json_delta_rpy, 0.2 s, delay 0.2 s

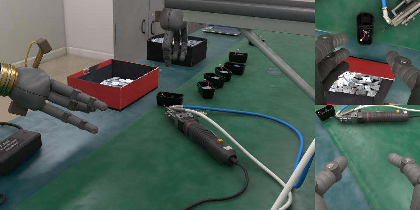R 665 -100 154, 41 80 -44, 89 -46 0, 56, tips 0 -38 145, 23 100 131, 0 36 147, -23 101 131. L 661 294 155, 0 0 -100, 20 -98 0, 51, tips 0 35 145, 23 -34 146, 0 -34 146, -23 -34 146. Camera 1151 -625 447, -46 80 -39, 86 51 3

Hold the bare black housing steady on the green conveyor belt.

{"right": {"position": {"x": -0.1, "y": 0.4, "z": -17.5}, "grip": 0.45}, "left": {"position": {"x": 0.0, "y": 0.0, "z": -17.0}}}
